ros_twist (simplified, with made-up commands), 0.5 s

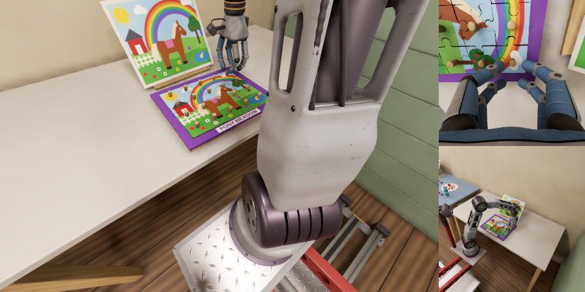R 743 -232 48, -2 0 -100, 100 -2 -2, 27, tips 19 -18 146, 18 25 147, -18 18 147, -18 -18 147. Base. Camera 302 146 328, 49 -36 -79, -59 -81 0

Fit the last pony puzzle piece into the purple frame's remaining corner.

twist: {linear: {x: 0.001, y: -0.053, z: 0.185}, angular: {x: 0.00, y: -0.03, z: 0.00}}
gripper: {position: 0.052}
thumb: {thumb_x: 0.000, thumb_y: -0.024, thumb_z: 0.000}
index: {index_x: 0.000, index_y: 0.017, index_z: 0.001}
middle: {middle_x: 0.000, middle_y: 0.025, middle_z: 0.000}
ring: {ring_x: 0.000, ring_y: -0.023, ring_z: 0.000}
cmd_vel: {linear: {x: 0.000, y: 0.000}, angular: {z: 0.000}}
